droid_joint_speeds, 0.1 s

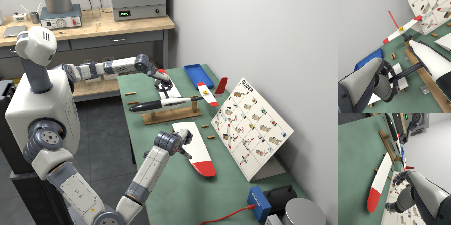R joints 51 47 -43 111 73 -60 -49, 578 -138 161, 58 4 -82, 4 100 7, 64, tips 15 7 125, 23 86 125, 6 86 125, -10 40 66, -21 39 60. L joints 23 62 -16 106 52 -68 32, 563 400 89, 5 -10 -99, -99 -12 -4, 3, tips 18 -34 106, 19 -58 108, 6 -45 63, -10 -43 56, -22 -42 50. Torso joints 704. Base. Camera 373 -933 1000, 13 77 -62, 99 -16 -1

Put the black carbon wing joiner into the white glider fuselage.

[0.00, 0.00, 0.00, 0.00, 0.00, 0.00, 0.00, 0.34, 0.000, 0.000, 0.000, 0.000, 0.000, 0.000, 0.000, 0.000, 0.000, 0.000, 0.000, 0.000, 0.000, 0.000, 0.000, 0.00, 0.00, 0.00, 0.00, 0.00, 0.00, 0.00, 1.00, 0.000, 0.000, 0.000, 0.000, 0.000, 0.000, 0.000, 0.000, 0.000, 0.000, 0.000, 0.000, 0.000, 0.000, 0.000, 0.000, 0.000, 0.000, 0.00]
